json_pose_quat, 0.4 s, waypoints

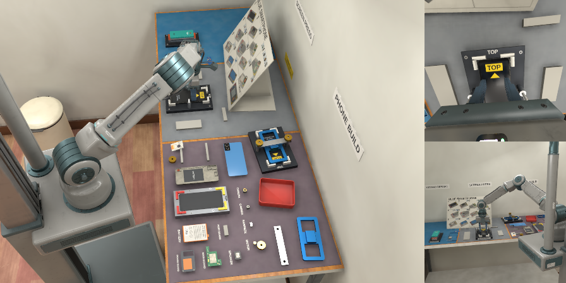R 531 361 36, 1 0 -100, -24 -97 0, 40. Base. Camera 183 -794 1238, 22 58 -78, 94 -35 0
{"arm": {"position": [0.531, 0.361, 0.036], "rotation": [0.001, 0.992, -0.122, 0.005], "gripper": 0.040}, "base": [0.000, 0.000, 0.000]}

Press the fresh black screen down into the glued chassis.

{"arm": {"position": [0.533, 0.358, 0.068], "rotation": [-0.001, 0.992, -0.123, 0.006], "gripper": 0.047}, "base": [0.000, 0.000, -0.001]}
